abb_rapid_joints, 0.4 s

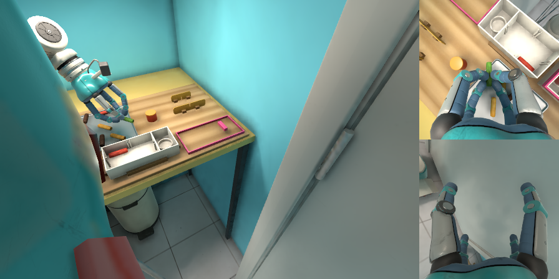R joints -28 7 9 64 110 -28 -46, 188 -364 689, 73 16 -66, 38 -91 20, 126, tips 0 -73 123, 72 0 123, 0 72 123, -72 0 123. L joints -28 32 36 99 73 -87 45, 199 543 936, 35 -38 -85, -27 -92 30, 15, tips 0 13 121, 10 0 120, 0 -15 121, -16 0 122. Torso joints 638. Base. Head 52 43. Camera 126 65 1237, 45 57 -68, 78 -62 0
T_ROB_R: MoveAbsJ [-28.0,6.6,8.7,64.0,110.4,-28.4,-46.2], vmax, fine, tool0;
T_ROB_R: g_MoveTo 126.1;
T_ROB_R: Set_thumb [0.0,-72.6,123.2];
T_ROB_R: Set_index [72.4,0.0,123.3];
T_ROB_R: Set_middle [0.0,72.4,123.3];
T_ROB_R: Set_ring [-72.4,0.0,123.3];
T_ROB_L: MoveAbsJ [-28.4,31.8,36.4,99.4,73.1,-87.0,45.5], vmax, fine, tool0;
T_ROB_L: g_MoveTo 14.6;
T_ROB_L: Set_thumb [0.0,12.7,120.7];
T_ROB_L: Set_index [9.7,0.0,120.0];
T_ROB_L: Set_middle [0.0,-15.3,121.3];
T_ROB_L: Set_ring [-15.5,0.0,121.7];
Set_torso [637.6];
Set_base [0.0,0.0,0.0];
Set_head [51.5,43.1];

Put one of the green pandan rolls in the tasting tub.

T_ROB_R: Set_middle [0.0,72.3,123.3];
T_ROB_L: MoveAbsJ [-26.3,42.8,22.9,103.5,71.8,-93.3,15.5], vmax, fine, tool0;
T_ROB_L: g_MoveTo 0.3;
T_ROB_L: Set_thumb [0.0,12.8,120.1];
T_ROB_L: Set_index [9.1,0.0,119.3];
T_ROB_L: Set_middle [0.0,-11.2,119.5];
T_ROB_L: Set_ring [-10.6,0.0,119.5];
Set_base [0.2,0.0,0.0];
Set_head [51.4,43.0];
